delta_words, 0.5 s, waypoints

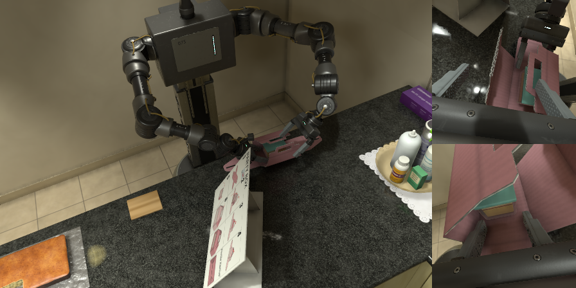R 73 1200 1068, 74 63 24, 31 0 -95, 60. L 181 1092 1016, -67 71 -23, -33 -1 95, 110. Camera 1217, -7 72 69, 99 10 0

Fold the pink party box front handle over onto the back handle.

R down 5 tipleft 1 L left 13 up 12 away 37 cw 1 close 9
